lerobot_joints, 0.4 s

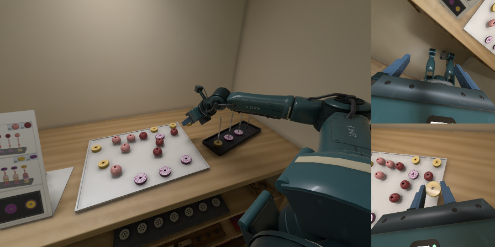R joints 101 85 -106 102 -103 42 18, 538 -456 108, 71 6 -71, 8 -100 0, 36. L joints 145 40 -113 101 -48 98 -124, 376 181 323, 0 0 -100, 0 -100 0, 110. Torso joints 360. Base. Head -41 31. Camera 97 -59 451, 65 -56 -51, -66 -76 0
{"right_j1.pos": 101.5, "right_j2.pos": 84.5, "right_j3.pos": -106.0, "right_j4.pos": 101.6, "right_j5.pos": -102.9, "right_j6.pos": 41.5, "right_j7.pos": 18.3, "right_grip.pos": 33, "left_j1.pos": 145.4, "left_j2.pos": 40.5, "left_j3.pos": -112.6, "left_j4.pos": 101.5, "left_j5.pos": -47.5, "left_j6.pos": 98.3, "left_j7.pos": -124.2, "left_grip.pos": 100, "t1.pos": 359.9, "forward.pos": 0.0, "left.pos": 0.0, "turn_left.pos": 0.0, "pan.pos": -40.9, "tilt.pos": 31.0}

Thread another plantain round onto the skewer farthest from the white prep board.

{"right_j1.pos": 105.2, "right_j2.pos": 94.4, "right_j3.pos": -99.1, "right_j4.pos": 99.9, "right_j5.pos": -96.2, "right_j6.pos": 51.3, "right_j7.pos": 8.4, "right_grip.pos": 26, "left_j1.pos": 145.4, "left_j2.pos": 40.4, "left_j3.pos": -112.6, "left_j4.pos": 101.5, "left_j5.pos": -47.5, "left_j6.pos": 98.3, "left_j7.pos": -124.2, "left_grip.pos": 100, "t1.pos": 359.9, "forward.pos": 0.0, "left.pos": 0.0, "turn_left.pos": 0.0, "pan.pos": -40.9, "tilt.pos": 30.9}
